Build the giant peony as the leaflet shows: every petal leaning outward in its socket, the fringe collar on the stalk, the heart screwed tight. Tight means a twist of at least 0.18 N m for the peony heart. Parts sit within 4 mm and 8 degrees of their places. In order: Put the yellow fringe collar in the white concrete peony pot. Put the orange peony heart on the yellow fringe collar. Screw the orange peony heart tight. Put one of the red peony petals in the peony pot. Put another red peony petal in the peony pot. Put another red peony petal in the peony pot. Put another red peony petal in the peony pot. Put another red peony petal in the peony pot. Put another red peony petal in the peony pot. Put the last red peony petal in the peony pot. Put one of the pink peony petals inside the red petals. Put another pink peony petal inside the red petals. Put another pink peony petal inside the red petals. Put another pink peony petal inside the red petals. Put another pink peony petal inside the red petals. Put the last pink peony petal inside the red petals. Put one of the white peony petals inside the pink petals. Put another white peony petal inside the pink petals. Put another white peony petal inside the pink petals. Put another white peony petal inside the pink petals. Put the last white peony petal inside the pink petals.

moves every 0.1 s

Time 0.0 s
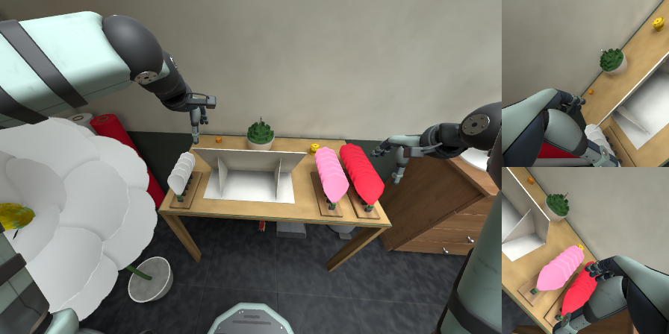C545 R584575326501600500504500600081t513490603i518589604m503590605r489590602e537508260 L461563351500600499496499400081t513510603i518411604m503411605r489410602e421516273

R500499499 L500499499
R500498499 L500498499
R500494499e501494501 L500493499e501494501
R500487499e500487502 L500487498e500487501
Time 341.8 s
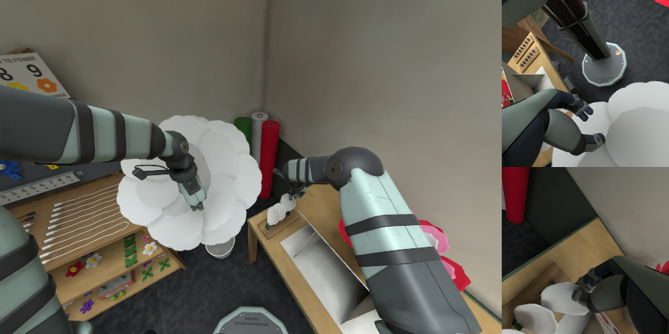C545 R545656360476596485580528552000t512533604i519542605m505544605r492534549e545555302 L452605322469586540443449564031t513482604i520439606m505439605r492466555e446508266

R522462506i499495498m500496498r500501498
R526454501500498501500
R530448494500497500500
R535446488500496500500
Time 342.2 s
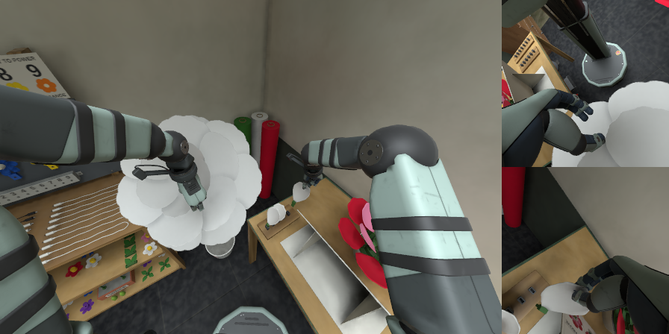C545 R557635360477596484578528555000t512533604i519542605m506544605r492535547e552541297 L452605322469586540443449564031t513482604i520439606m505439605r492466555e446507265

R537446486500495500500r500501500
R540448486499495500500
R543453485499494500500
R546458484500494500500
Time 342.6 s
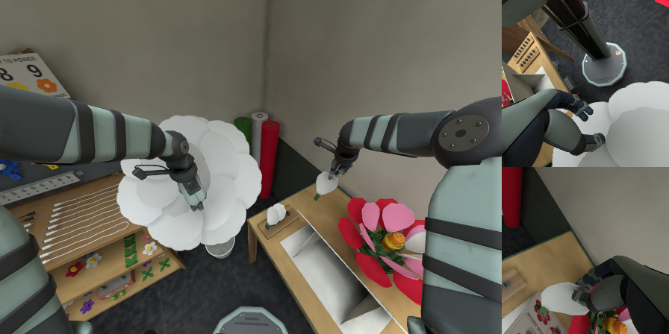C545 R573616354478596482574529561000t512533604i519542605m506544605r492536547e563525285 L451605322469586540443449564031t513482604i520439606m505439605r492466555e446508266

R551465483500494500500
R556473481500494500500
R559485480500495500500
R561497479500495500500
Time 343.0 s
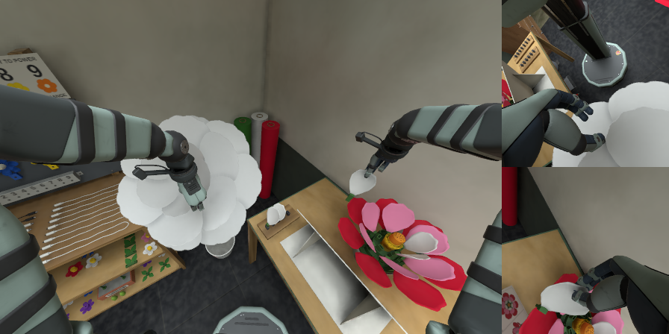C545 R598604347479596480568529567000t512533604i519542605m506544605r492536547e575520275 L451605322469586540443449564031t513482604i520439606m505439605r492466555e446508266

R561507480500495500500
R560514480500495499500
R558519480500495499500
R556523480500495500500
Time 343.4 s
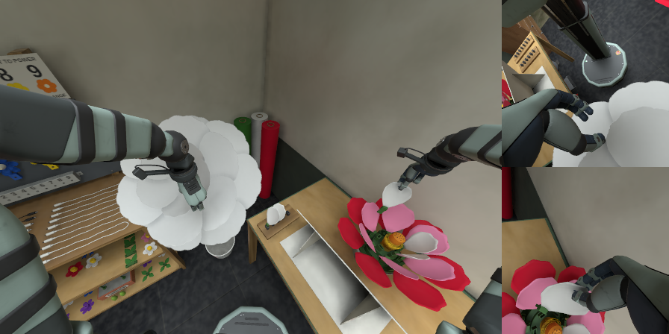C545 R628611337481596478562529573000t512533604i519542605m506544605r492536547e588525271 L451605322469586540443449564031t513482604i520439606m505439605r492466555e446508266

R550525482500496500500
R542527483500497499500
R527529485500498499500
R513532487501498500500t502509497m499495497
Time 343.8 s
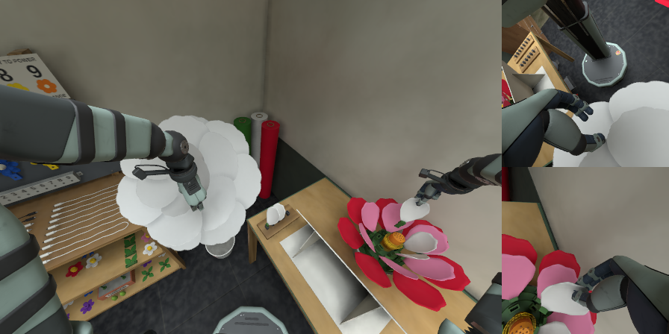C545 R643623331482596477559529575000t512533604i519542605m506544605r492536547e599535271 L451605322469586540443449564031t513482604i520439606m505439605r492466555e445508266

R502528490501499500500
R497521492
R496511495
hold
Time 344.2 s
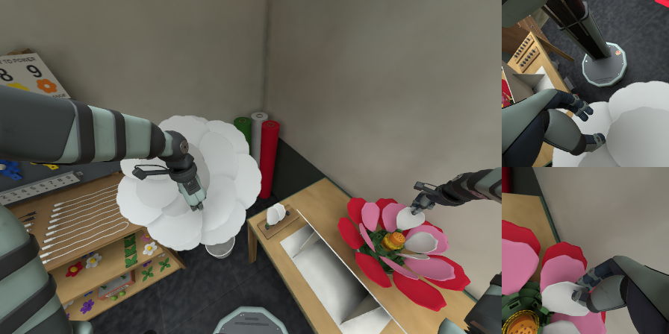C545 R644633328482596477558529576000t512533604i519542605m505544604r492536547e602540271 L451605322469586540443449564031t513482604i520439606m505439605r492466555e445508266

hold
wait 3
R497498499
hold
hold
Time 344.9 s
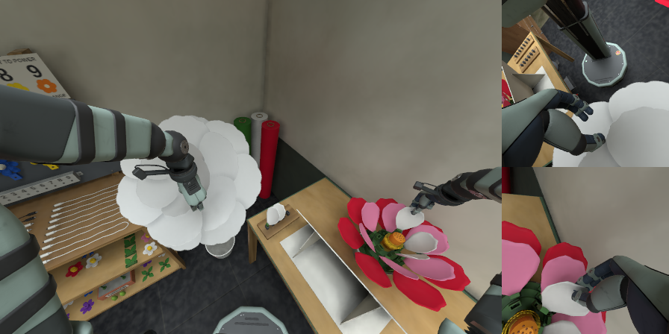C545 R644633328482596477558529576000t512533604i519542605m505544604r492536547e602539271 L451605322469586540443449564031t513482604i520439606m505439605r492466555e445508266

hold
R498501497500505498500
R498504495501510497500
R498504496501509497500
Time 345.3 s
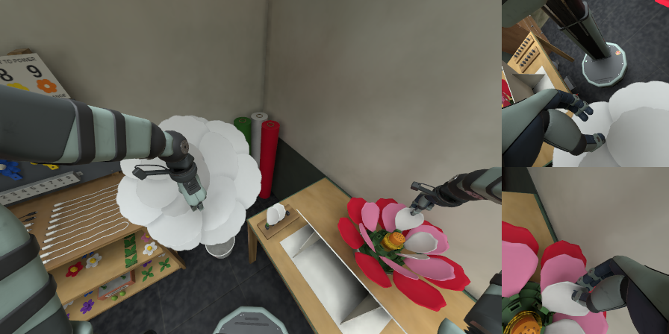C545 R644633327483596478563528573000t512533604i519542605m505544604r492536547e601539271 L451605322469586540443449564031t513482604i520439606m505439605r492466555e445508266

R499503497501506498500
R499502498500503499500
R499500499500501499500
R499499499
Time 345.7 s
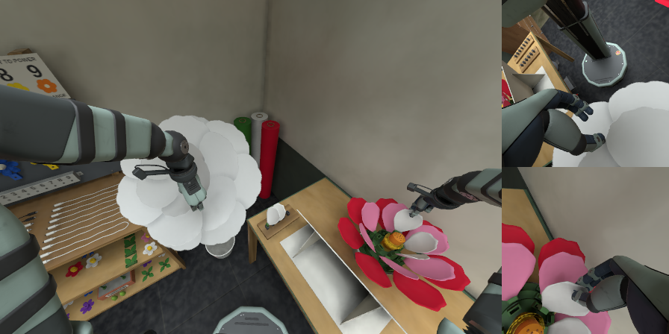C545 R644635327484597481569525568000t512533604i519542605m505544604r492536547e601539272 L451605322469586540443449564031t513482604i520439606m505439605r492466555e446508266

hold
hold
hold
R499499499500500501500
R499502499
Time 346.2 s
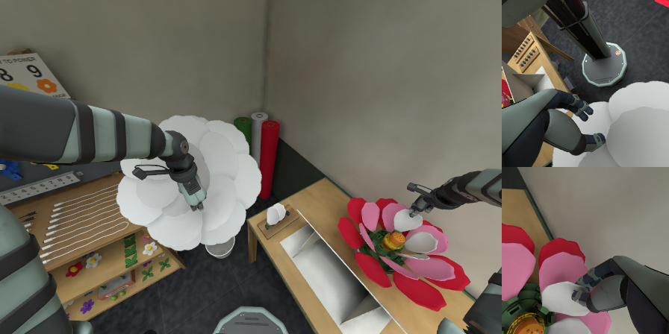C545 R644635327483597481569526568000t512533604i519542605m505544604r492536547e601539272 L451605322469586540443449564031t513482604i520439606m505439605r492466555e446508266

R499507499
R499512499
R499515498
R499512498
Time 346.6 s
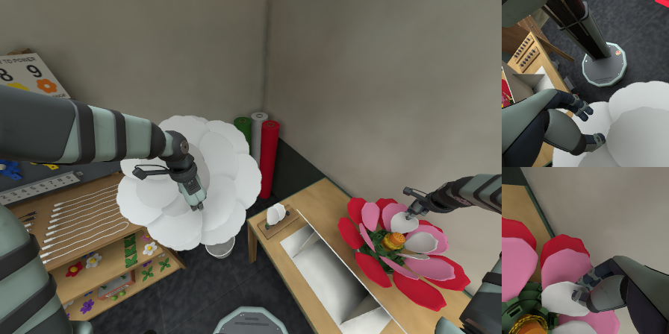C545 R644641326483597480569526568000t512533604i519542605m505544604r492536547e602542273 L451605322469586540443449564031t513482604i520439606m505439605r492466555e446508266

R498506499
R498501499
hold
hold
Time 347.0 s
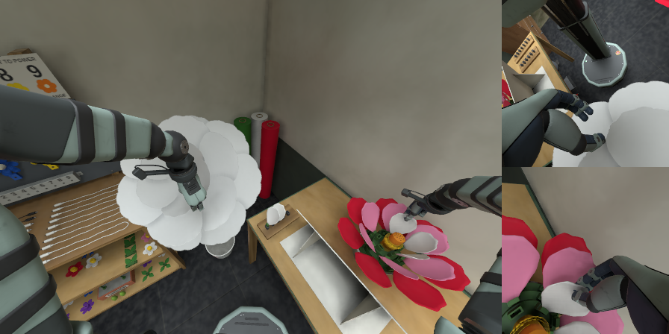C545 R644642326483597481569526568000t512533604i519542605m505544604r492536547e602543273 L451605322469586540443449564031t513482604i520439606m505439605r492466555e446508266

R499499499
Rt501506498i499496499m500497499
Rt500502499i500499499m500499499
R499498499t500499500i500500499m500501500
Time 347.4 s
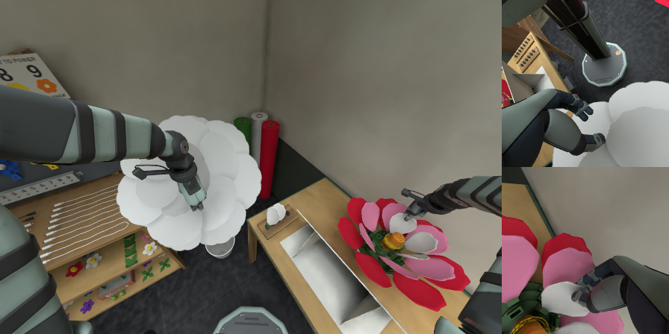C545 R644642327483597481569526568000t512532604i520542605m505544604r492536547e602543273 L451605322469586540443449564031t513482604i520439606m505439605r492466555e446508266

Ri500501500
Ri500501500m500501500
Rt500499500i500501500m500501500
Rt500497500i500503500m500503500
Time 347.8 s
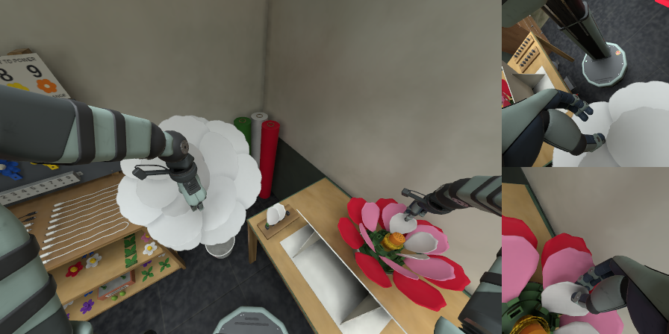C545 R644642327483597481569526568001t512531604i520544605m505546604r492536547e602543273 L451605322469586540443449564031t513482604i520439606m505439605r492466555e446508266

R499497499t500492500i500509500m500507500r500499502
R500494500t500490500i500513500m500511501r500499504
R502487503t500488500i500514500m500512501r500498505
R503481505t500492500m500509501r500499505
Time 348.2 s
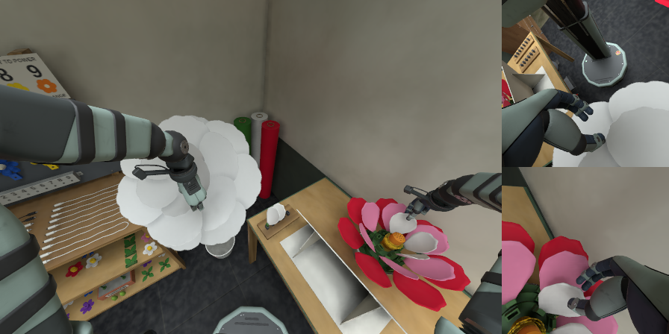C545 R645638328483597481569526568025t512520604i520558605m505557605r492534552e602542273 L451605322469586540443449564031t513482604i520439606m505439605r492466555e445508266

R500479506r500499504
R495481506i500502500r500500503
R480490506500501500500m500501500
R464498506500502500500
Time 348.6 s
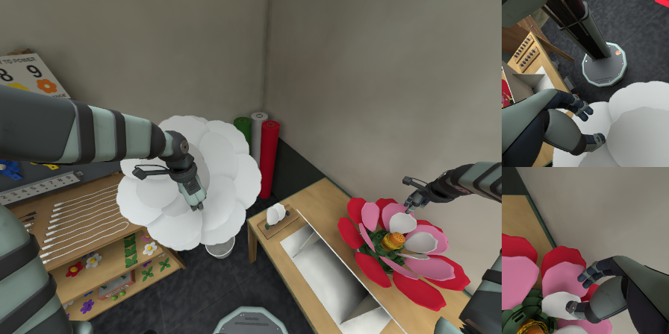C545 R639633331483597481569526567031t512517604i520561605m505561605r492534555e599538274 L451605322469586540443449564031t513482604i520439606m505439605r492466555e445508266

R450504507500503500500
R439506508500503500500
R435507508500503501500
R434507508500503501500
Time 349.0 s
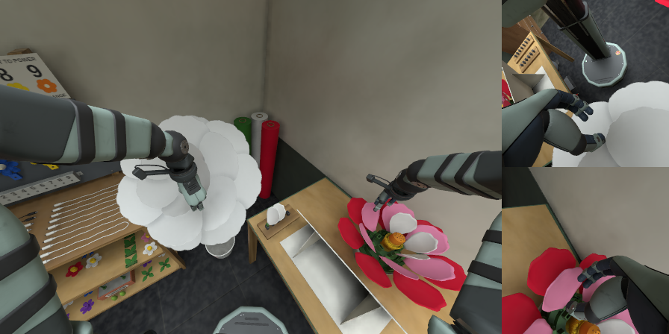C545 R613636335481597482572526564032t512517604i520561605m505561605r492534555e590533278 L451605322469586540443449564031t513482604i520439606m505439605r492466555e446508266

R435507508500504500500
R435507509500504500500
R435508510500504501500
R435509510500504501500
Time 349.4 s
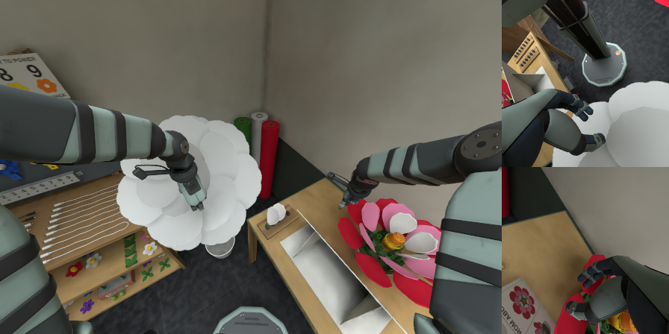C545 R584640340480596483576526559032t512517604i520561605m505561605r492534555e576532286 L451605322469586540443449564031t513482604i520439606m505439605r492466555e446508266

R436512512500504501500
R438515514500504501500
R440518517500504501500
R442521519500503501500
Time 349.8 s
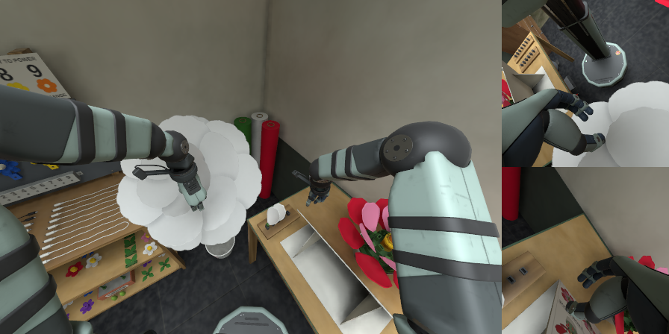C545 R557647347478596484579527555032t512517604i520561605m505561605r492534555e559539295 L452605322469586540443449564031t513482604i520439606m505439605r492466555e446508266

R449523520500503500500
R456523519
R468519515501501501500
R481513510501501501500
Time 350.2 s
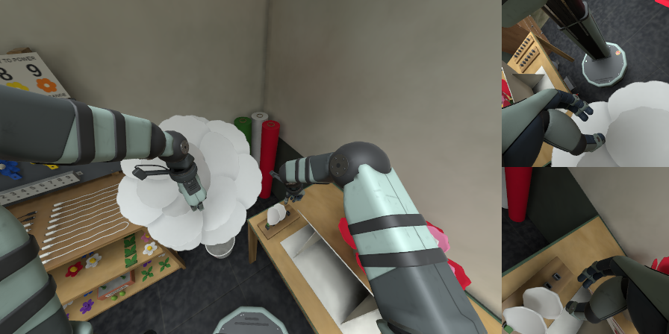C545 R540657355477596485580528553032t512517604i520561605m505561605r492534555e546552301 L452605322469586540443449564031t513482604i520439606m505439605r492466555e447508265

R492506504
R498501500
hold
R501499499
hold
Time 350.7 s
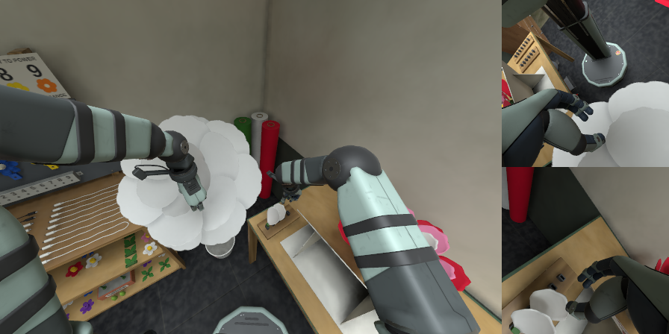C545 R538658356477596485580528552032t512517604i520561605m505561605r492534555e543554302 L452605322469586540443449564031t513482604i520439606m505439605r492466555e446508266

hold
R502499499
R503500499
hold
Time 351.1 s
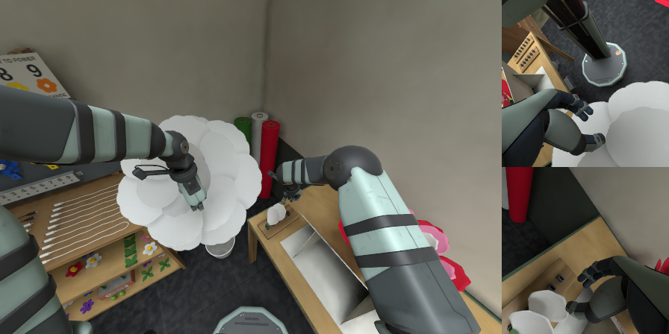C545 R539658356477596485580528552032t512517604i520561605m505561605r492534555e544554302 L452605322469586540443449564031t513482604i520439606m505439605r492466555e446508266

hold
hold
R496506497t501503500i500498500m500497500
R493513495499499500500t501505500i500496500m500495500
R492518494i500496500m500495500
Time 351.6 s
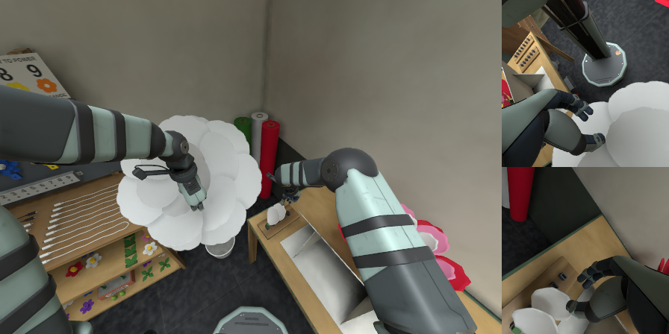C545 R537661355477596484580528553027t513519604i520559605m505559605r492534555e542557303 L452605322469586540443449564031t513482604i520439606m505439605r492466555e446508266

R493520494t500504500i500495500m500495500
R494517494t500503500i500495500m500495500
R496513495t500503500i500495500m500495500
R498506497t500503500i500495500m500495500
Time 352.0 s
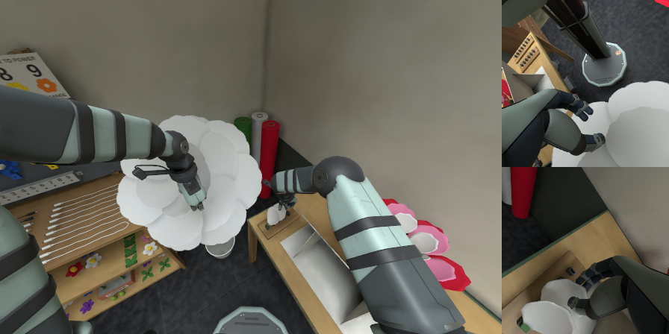C545 R535669353477596484580528553017t513523604i520553605m505553605r492534555e541562303 L452605322469586540443449564031t513482604i520439606m505439605r492466555e446508266

Rt500504500i500495500m500495500
R500499499t500504500i500495500m500494500
Rt500504500i500495500m500494500
Rt500504500i500495500m500494500
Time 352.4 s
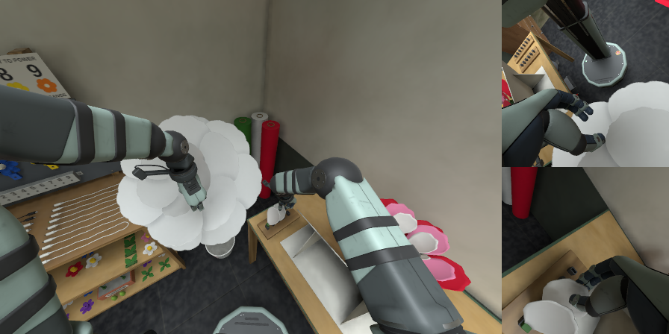C545 R534669353477596484580528553007t513528604i520548605m505546606r492534555e540563304 L452605322469586540443449564031t513482604i520439606m505439605r492466555e446508266

Rt500504500i500495500
Rt500504500i500495500
Rt500504500
Rt500502499i499498499m500497498
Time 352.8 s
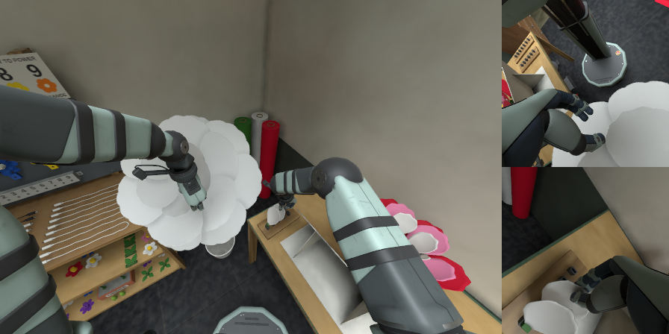C545 R534669353477596484580528553000t513531605i520543606m505543606r492534555e540563304 L452605322469586540443449564031t513482604i520439606m505439605r492466555e446508266

Rt500506497i499497498m500495497r500500499
Rt501510496i498495498m499493497r500500497
Rt501511496i499496498m499495497
R501498499
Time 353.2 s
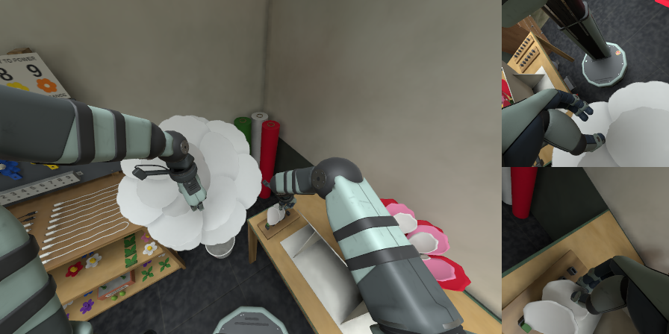C545 R534669353477596484580528553000t513531604i520542605m505541605r492534553e540563303 L452605322469586540443449564031t513482604i520439606m505439605r492466555e446508266

R501493499r500500498
R500486499r500500498
R500483499m500495498r500500498
R501485498
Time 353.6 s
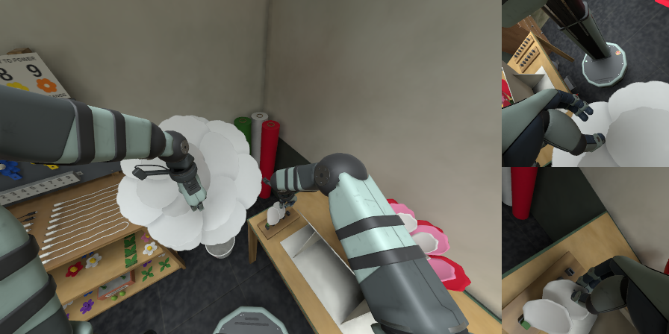C545 R534665353477596484580528553000t513532604i520542605m505541605r492534551e541559303 L452605322469586540443449564031t513482604i520439606m505439605r492466555e446508266

R501490499r500500498
hold
R500499499
Rt500509497r500501498
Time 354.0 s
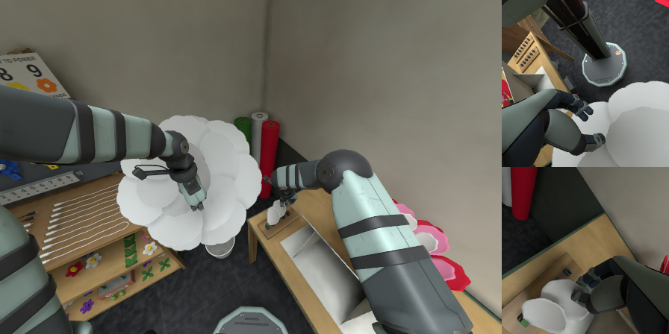C545 R534662353477596484580528553000t513532604i520542605m506541605r492534548e541557302 L452605322469586540443449564031t513482604i520439606m505439605r492466555e446508266

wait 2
R500499498
R500500498r499501500
R500500498
hold
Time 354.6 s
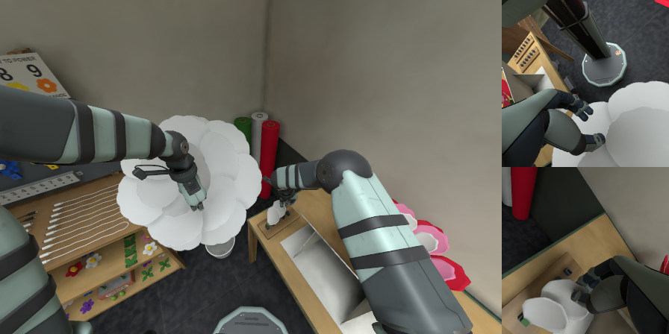C545 R534662353477596484580528553000t513532604i520542605m506541605r491536547e541557302 L452605322469586540443449564031t513482604i520439606m505439605r492466555e446508266

hold
R506491503
R512482508
R516473510
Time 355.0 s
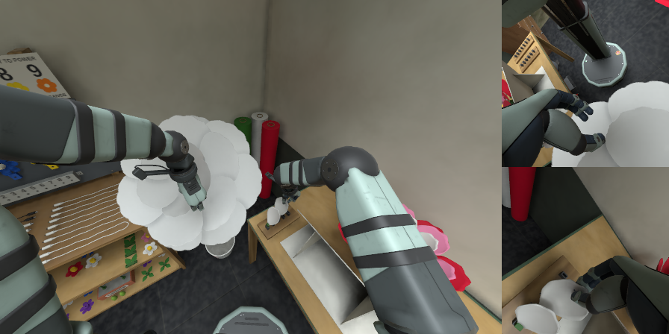C545 R537657355477596484580528553000t513532604i520542605m506541605r491536547e543555302 L452605322469586540443449564031t513482604i520439606m505439605r492466555e446508266

R518467510500499500500
R521467506499497500500
R523470503497494500500
R529469502496489499500
